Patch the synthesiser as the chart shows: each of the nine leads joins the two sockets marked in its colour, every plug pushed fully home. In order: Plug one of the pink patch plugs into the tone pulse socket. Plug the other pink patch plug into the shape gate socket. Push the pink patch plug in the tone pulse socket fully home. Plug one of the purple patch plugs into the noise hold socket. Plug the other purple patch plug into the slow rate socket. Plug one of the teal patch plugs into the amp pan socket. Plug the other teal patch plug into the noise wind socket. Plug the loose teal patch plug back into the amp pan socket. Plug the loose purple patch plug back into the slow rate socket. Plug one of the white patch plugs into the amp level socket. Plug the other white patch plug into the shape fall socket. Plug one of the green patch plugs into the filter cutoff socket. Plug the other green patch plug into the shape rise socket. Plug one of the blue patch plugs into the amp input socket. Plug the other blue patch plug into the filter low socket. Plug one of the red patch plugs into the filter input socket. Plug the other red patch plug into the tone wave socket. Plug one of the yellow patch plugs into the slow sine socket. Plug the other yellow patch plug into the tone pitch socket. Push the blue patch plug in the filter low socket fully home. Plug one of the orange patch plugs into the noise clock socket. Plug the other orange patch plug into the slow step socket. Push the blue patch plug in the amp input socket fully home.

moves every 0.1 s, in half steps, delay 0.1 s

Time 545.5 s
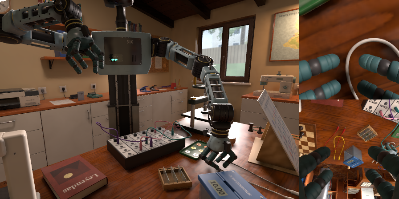C510 R453499389536590475556500583047t518468631i519532631m481532631r481468631e360460425 L567596392499600500595500530020t519518609i519482609m481482609r481518609e568498457

hold
hold
hold
Lt500495500i500505500m500505500r500495500
hold
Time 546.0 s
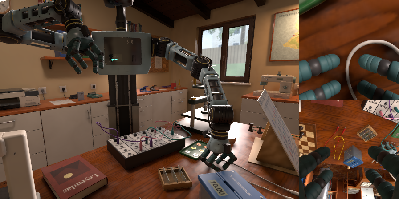C510 R452499389536590475556500583047t518468631i519532631m481532631r481468631e360460425 L567597392500600500595500530019t519518609i519482609m481482609r481518609e567499456

Lt500495500i500505500m500505500r500495500
L500502504t500495500i500505500m500505500r500495500
Li500504500m500505500r500496500
Lt500496501i500504501m500504501r500496501
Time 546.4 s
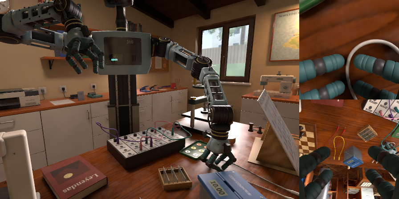C510 R452499389536590475556500583047t518468631i519532631m481532631r481468631e360460425 L567597392500600500595500530008t519511608i519488608m481488609r481512609e567499456

Lt500496501i500504501m500504501r500496501
Lt500496501i500504501m500504501r500496501
Lt500495500i500505500m500505500r500495500
Lt500495500i500505500m500505500r500495500
